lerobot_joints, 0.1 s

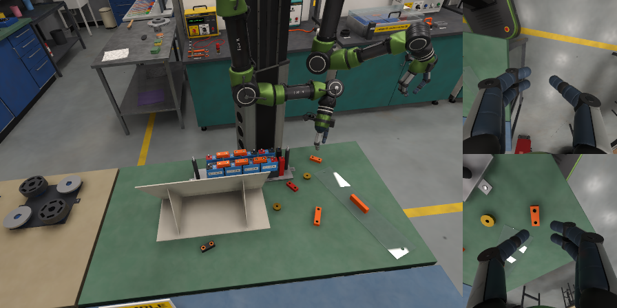R joints -68 -3 92 -35 -109 -60, 258 73 97, 3 3 -100, -54 84 1, 33, tips 0 -26 146, 12 25 146, -12 25 146. L joints 33 -12 130 -24 -86 -146, 332 450 264, 0 -1 -100, 31 95 -1, 29, tips 0 24 145, 12 -22 146, -12 -22 146. Torso joints 813. Base. Camera 862 -604 859, -67 28 -69, 45 89 -7
{"right_j1.pos": -67.9, "right_j2.pos": -2.5, "right_j3.pos": 92.4, "right_j4.pos": -34.6, "right_j5.pos": -109.4, "right_j6.pos": -59.9, "right_grip.pos": 26, "right_thumb_x.pos": 0.0, "right_thumb_y.pos": -25.9, "right_thumb_z.pos": 145.5, "right_index_x.pos": 11.5, "right_index_y.pos": 24.6, "right_index_z.pos": 146.3, "right_middle_x.pos": -11.5, "right_middle_y.pos": 24.5, "right_middle_z.pos": 146.4, "left_j1.pos": 33.1, "left_j2.pos": -11.6, "left_j3.pos": 130.2, "left_j4.pos": -23.7, "left_j5.pos": -85.9, "left_j6.pos": -146.4, "left_grip.pos": 23, "left_thumb_x.pos": 0.0, "left_thumb_y.pos": 23.8, "left_thumb_z.pos": 145.4, "left_index_x.pos": 11.5, "left_index_y.pos": -22.1, "left_index_z.pos": 146.2, "left_middle_x.pos": -11.5, "left_middle_y.pos": -22.5, "left_middle_z.pos": 146.3, "t1.pos": 812.7, "forward.pos": 0.0, "left.pos": 0.0, "turn_left.pos": 0.0}

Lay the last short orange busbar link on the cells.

{"right_j1.pos": -67.8, "right_j2.pos": -3.0, "right_j3.pos": 92.9, "right_j4.pos": -34.5, "right_j5.pos": -109.3, "right_j6.pos": -59.9, "right_grip.pos": 26, "right_thumb_x.pos": 0.0, "right_thumb_y.pos": -25.8, "right_thumb_z.pos": 145.4, "right_index_x.pos": 11.5, "right_index_y.pos": 23.9, "right_index_z.pos": 146.2, "right_middle_x.pos": -11.5, "right_middle_y.pos": 24.2, "right_middle_z.pos": 146.3, "left_j1.pos": 32.6, "left_j2.pos": -11.8, "left_j3.pos": 130.5, "left_j4.pos": -24.1, "left_j5.pos": -86.1, "left_j6.pos": -146.1, "left_grip.pos": 23, "left_thumb_x.pos": 0.0, "left_thumb_y.pos": 23.8, "left_thumb_z.pos": 145.4, "left_index_x.pos": 11.5, "left_index_y.pos": -22.0, "left_index_z.pos": 146.2, "left_middle_x.pos": -11.5, "left_middle_y.pos": -22.6, "left_middle_z.pos": 146.2, "t1.pos": 812.7, "forward.pos": 0.4, "left.pos": -0.5, "turn_left.pos": 0.0}
